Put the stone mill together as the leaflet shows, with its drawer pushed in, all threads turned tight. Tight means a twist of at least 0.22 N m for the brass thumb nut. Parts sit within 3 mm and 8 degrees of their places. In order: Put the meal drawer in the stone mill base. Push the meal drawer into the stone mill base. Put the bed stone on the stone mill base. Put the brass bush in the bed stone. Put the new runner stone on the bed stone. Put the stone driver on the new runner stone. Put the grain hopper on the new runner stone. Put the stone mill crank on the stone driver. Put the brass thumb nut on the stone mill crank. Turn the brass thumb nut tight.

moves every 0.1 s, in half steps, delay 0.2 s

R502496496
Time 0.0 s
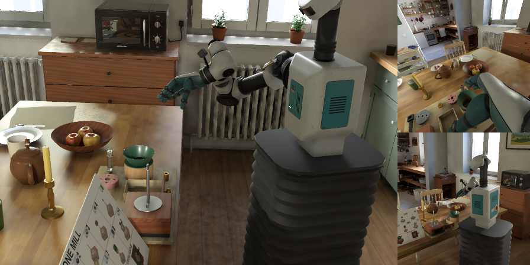C524 R478639616450573453431500573096t515488623i521606624m504606625r487607622l472604602e535651683

hold
R501498497i501500500r500489501l500498501
Ri502500500m501500500r500458494l502476507
Ri502500500m502500500r502437467l506446496
Rm502500500r503450448l507439468
Rl505462455
Rl501489465
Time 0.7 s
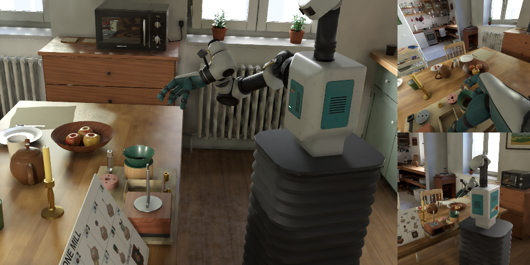C524 R478639617450573453431500572096t515488623i523605624m505606625r488562613l474576609e535651683

Rl500500486
Rr500500495l501500495
R502492496l501501496
R502478496r500501497l500501497e503480505
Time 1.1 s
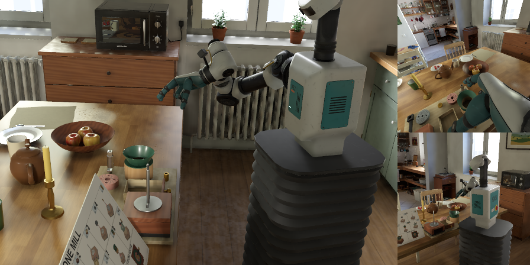C524 R478639617450573453431500573096t515488623i523606624m506606625r490540571l478538563e535651683

R502464496e508464505
R501450497e509454504
R502446496e504452502
R502448496e504452502
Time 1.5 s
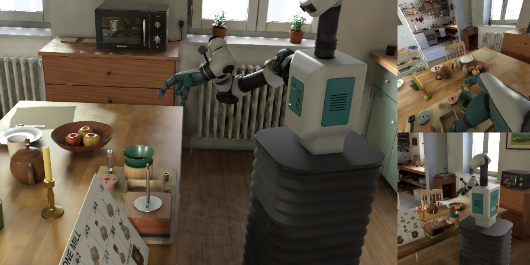C524 R478635617450573453431500572096t515488623i523606624m506606625r490540566l479539560e535648682

R501454497e507456503
R500460496e508458505
R500458496e508458505
R502458496e509456506
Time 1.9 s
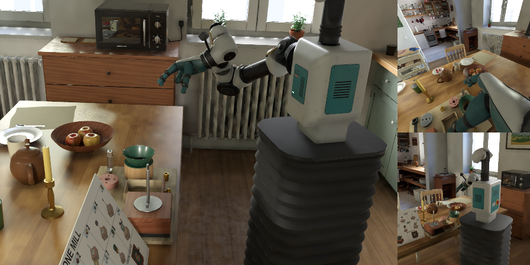C524 R479624617450573453431500573096t515488623i523606624m506606625r490541566l479539559e535638681

R502460496e510456508
R501460497e510456508
R501466497e512458512
R500480496e513470511
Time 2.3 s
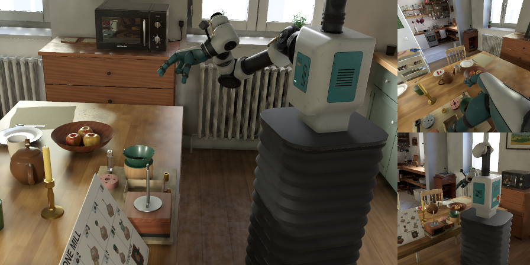C524 R479615616450573453431500572096t515488623i523606624m506606625r490541566l479539559e536630680

hold
hold
hold
hold
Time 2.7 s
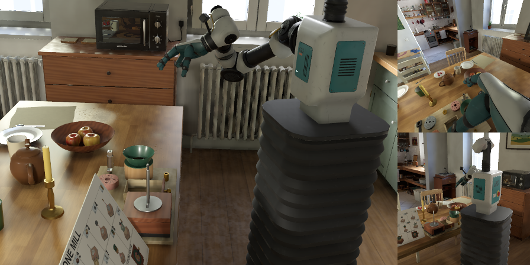C524 R478611616450573453431500572096t515488623i523606624m506606625r490541566l479539559e537624681

hold
B499500502
B497500507
B493499515
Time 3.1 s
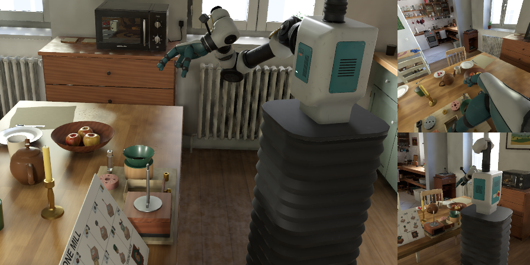C524 R478611617450573453431500573096t515488623i523606624m506606625r490541566l479539559e537625681

B488499523
B484499532
B481498539
B477497547
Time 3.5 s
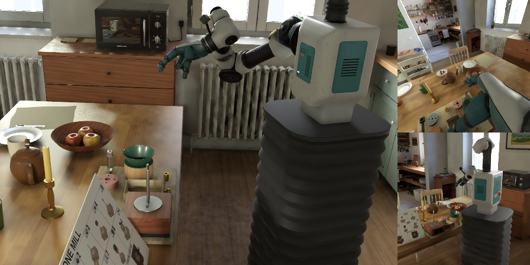C524 R479611612452573451428500569096t515488623i523606624m506606625r490541566l479539559e536625679

B474497554
B471496559
R503496498 B468496565
B466495570
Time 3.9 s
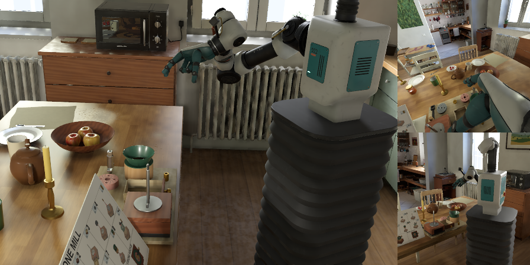C524 R486611599460573444419500559096t515488623i523606624m506606625r490541566l479539559e532625674

B465495574
B463495577
B461494580
B461494580
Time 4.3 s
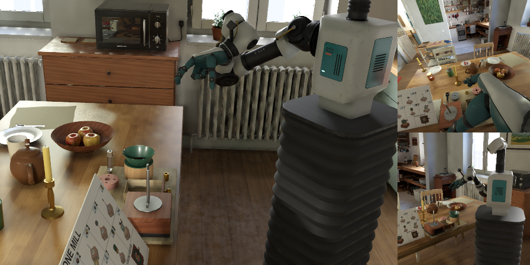C524 R499611582472573437408500540096t515488623i523606624m506606625r490541566l479539559e528625664

B461494581
B461494579
B462495578
B463495578
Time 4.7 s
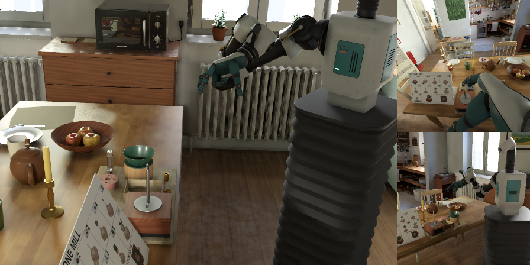C524 R519611566489573432401500516096t515488623i523606624m506606625r490541566l479539559e527624653

B464495575
B466495570
B469496564
B471496559
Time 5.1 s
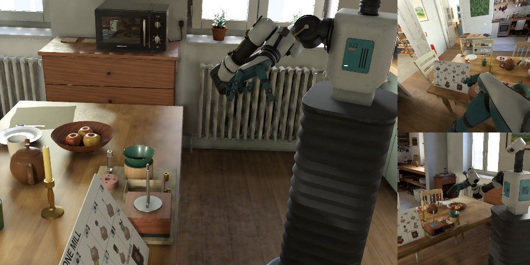C524 R541611555505573431400500493096t515488623i523606624m506606625r490541566l479539559e528625642

B473497554
B478498546
B481498540
B484498532
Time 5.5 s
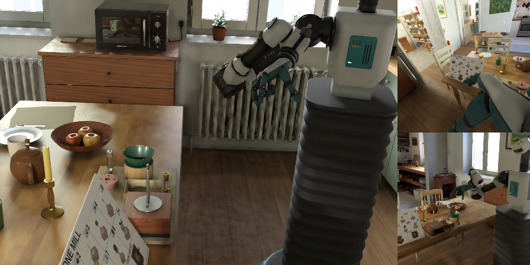C524 R559611551517573433403500474096t515488623i523606624m506606625r490541566l479539559e530625633

B489499524
B493499515
B496499507
hold
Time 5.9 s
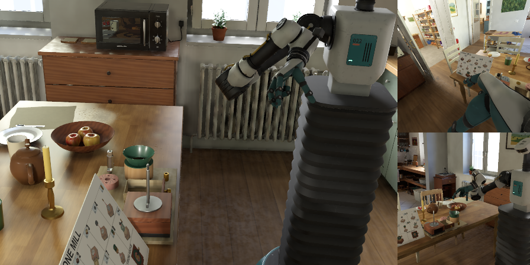C524 R569611550524573436406500465096t515488623i523606624m506606625r490541566l479539559e532625629

hold
hold
hold
hold
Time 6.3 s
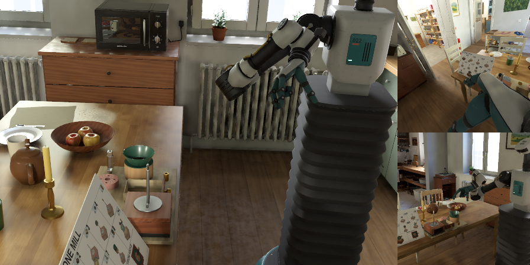C524 R570611550525573436407500463096t515488623i523606624m506606625r490541566l479539559e533625628

hold
R504498500
R508500498500498496500
R514500496499498491500
R519502493497496488500
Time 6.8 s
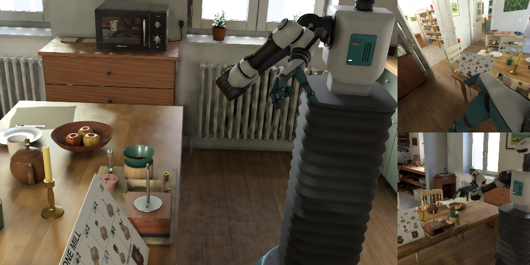C524 R570611550525573436407500463096t515488623i523606624m506606625r490541566l479539559e533625628

R524504490496496482500
R530506491497494476500
R536506490497494469500
R542506488497494464500
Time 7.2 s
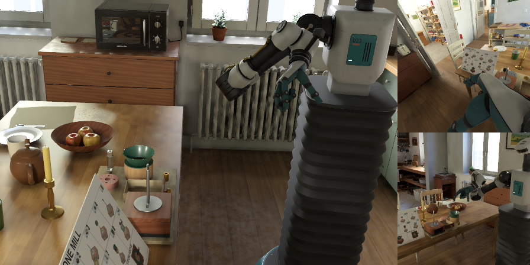C524 R574612548534568435408508461096t515488623i523606624m506606625r490541566l479539559e533625629

R547504488497494457500
R549502491498494450500
R550498493501496443500
R550494493503498435500
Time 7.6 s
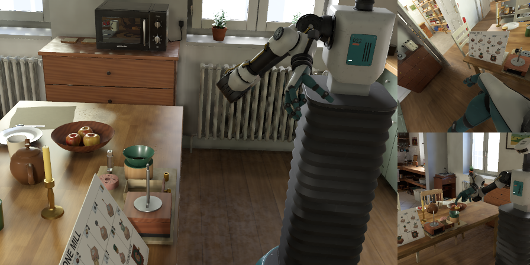C524 R583613546554555436416532457096t515488623i523606624m506606625r490541566l479539559e534628631

R549488491505502427500
R544482492509504422500
R535474493510506417500
R524470490514510412500
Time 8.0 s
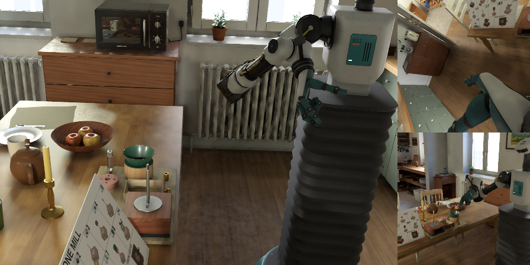C524 R594612544574524437440568457096t515488623i523606624m506606625r490541566l479539559e535630634

R511466487518514407500
R496464482521516400500
R478466476525518396500
R459470471529522393500
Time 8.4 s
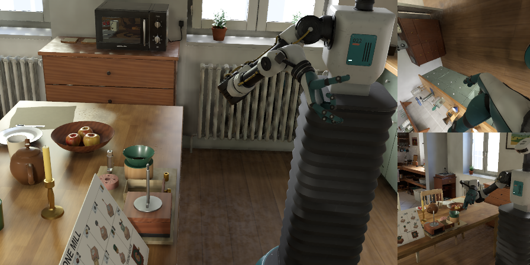C524 R599604542570481431494595468096t515488623i523606624m506606625r490541566l479539559e536632639

R440478466531524390500
R422490463531528390500
R405504464533530389500
R392520465532532387500
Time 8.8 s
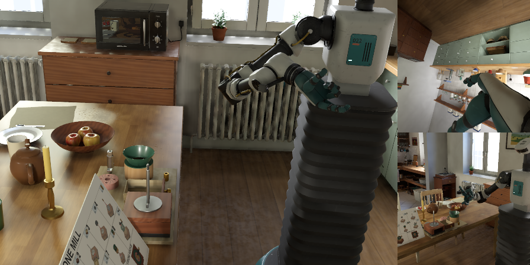C524 R588597535529456415564575482096t515488623i523606624m506606625r490541566l479539559e536634644

R381538469530536388500
R373556476529540389500
R370572486525544391500
R367590497523546395500
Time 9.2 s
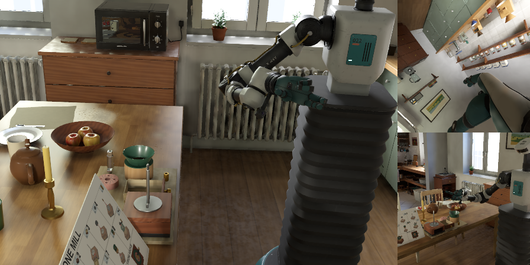C524 R562602528475477406596507473096t515488623i523606624m506606625r490541566l479539559e537636651

R370602509519548400500e514508527
R378612523517552405500
R386618536514554412500
R395622550513558417500
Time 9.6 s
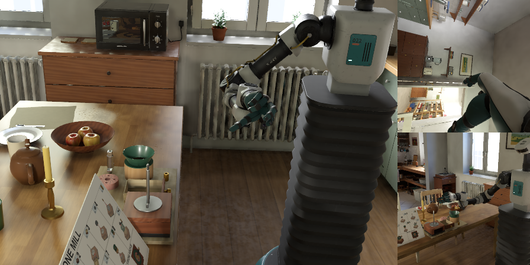C524 R531624528446527420561447441096t515488623i523606624m506606625r490541566l479539559e539637657

R405618560510558428500
R416616570510558435500
R429610576510556443500
R440604579508554448500
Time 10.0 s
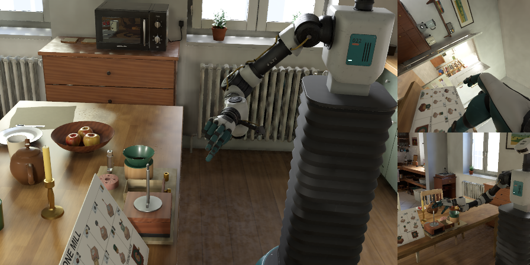C524 R507652539450568447493435424096t515488623i523606624m506606625r490541566l479539559e541638662

R450594580507552458500
R461582578507548465500
R471570572507544470500
R478558565506538475500
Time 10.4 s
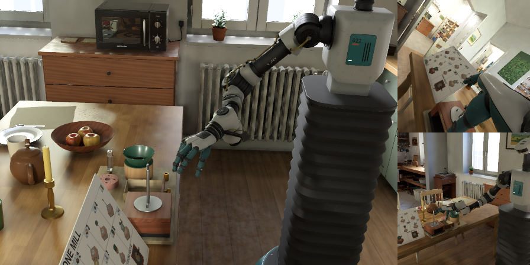C524 R493676557464588469440453435096t515488623i523606624m506606625r490541566l479539559e542638667

R485546556505532481500
R489536547505526485500
R492526533504520491500
R496514521504512495500
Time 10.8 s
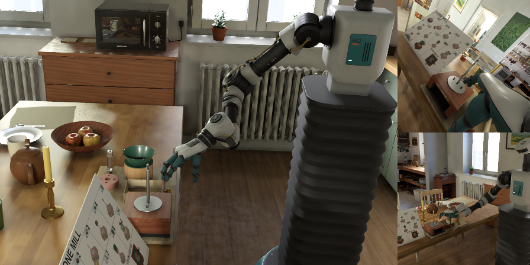C524 R488690572475595481416469456096t515488623i523606624m506606625r490541566l479539559e542638669

R499504510503506498500
hold
hold
hold
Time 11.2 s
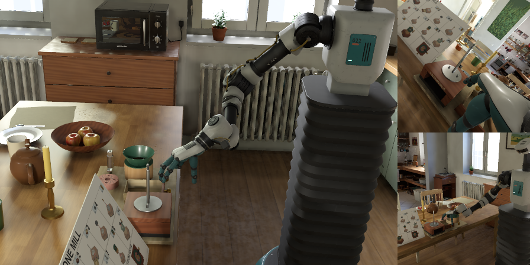C524 R487695578479597486410475464096t515488623i523606624m506606625r490541566l479539559e543638670

hold
R503496498
R503494498
hold
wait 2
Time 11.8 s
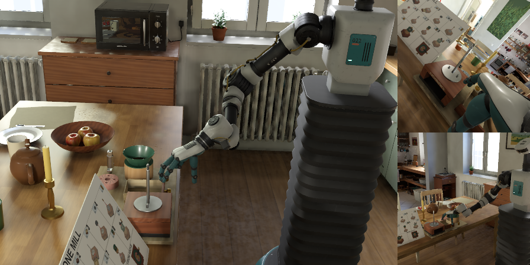C524 R487694578479597486410475464096t515488623i523606624m506606625r490541566l479539559e543638670

R494506513501508495500t500509501i500487501m500491500
R483514529504518488500t500512501i500485501m500488500
R475520539507524484500t500513501i500487500m500488500
R472524543508528479500t500512500i501489500m500488500
R469526545505530478500t500513500i501488500m500488500
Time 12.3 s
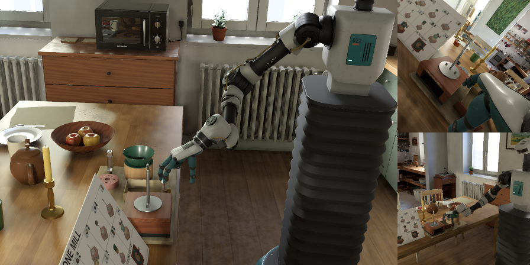C524 R485696581482598488407479470085t515496624i523594626m506599625r490541566l479539559e542637670

R470528546505528481500t500512500i500488500m500488500
R475524543505524485500t500510500i500495500m500489500
R482518532502520492500t500503500i500497500m500495500
R490508518501512497500t500503500m500496500
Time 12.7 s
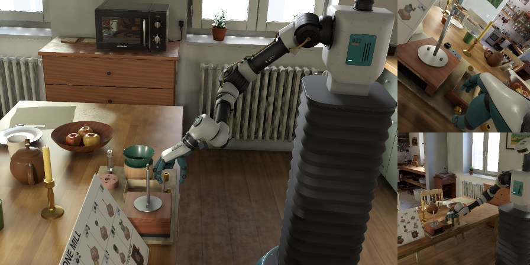C524 R479703592496600495401496490055t515511624i524580625m506584625r490541566l479539559e538634669

R499500505502504499500i500498500
Rt501512498i499493499m500493498r500500498l500500498
Rt500504500i500497500m500497500r500500499l501500500
R502500499t500499500i500502500m500501500l500500501
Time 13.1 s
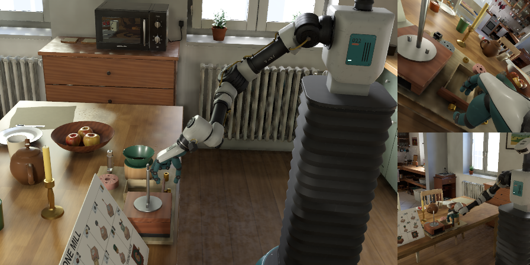C524 R476706596500600496400500500046t515516624i524577625m506577625r490541566l479539559e538633668

R502518499r500500501
R501536497
R502544496
R503540498
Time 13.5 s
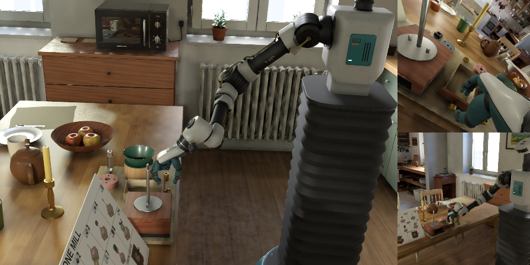C524 R476708596500600496400500500042t515519624i524576625m506575625r490541566l478539560e539635667

R504522500
R503504501
hold
hold
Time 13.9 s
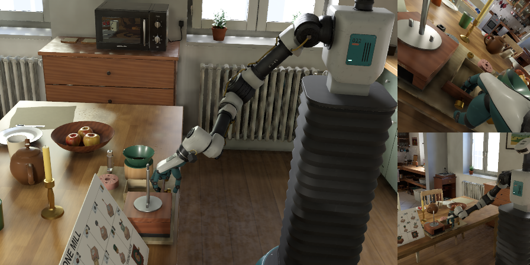C524 R477716596500600496400500500044t515518624i524577625m506576625r490541566l478539560e544641663

R502496499t500505500i500495500m500495500
hold
Rt500505500i500495500
Rt500504500i500495500m500495500
Rt500503500i500495500
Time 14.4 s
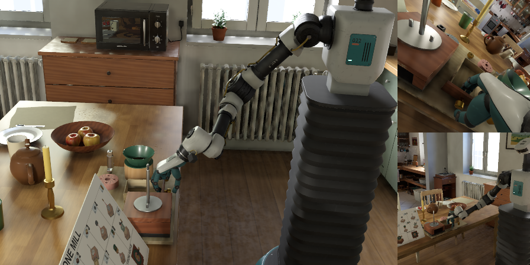C524 R476716596500600496400500500036t515521624i524573625m506572625r490541566l478539560e544641663

Rt500503500i500495500m500495500
Rt500506499i500497499m500497499l501500499
Rt502522494i499491497m500491496r500500497l501500498
Rt504535486i498484495m499485493l501500497
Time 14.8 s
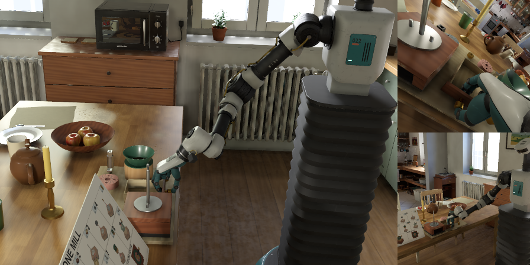C524 R476716596500600496400500500030t515523624i524568626m506568626r490541566l478539560e544641663

Rt504538483i497482494m499482492r500500497
Rt504538483i497480493m499481492r500500497l501500497
Rt504537484
R502492499r500500497l500500498
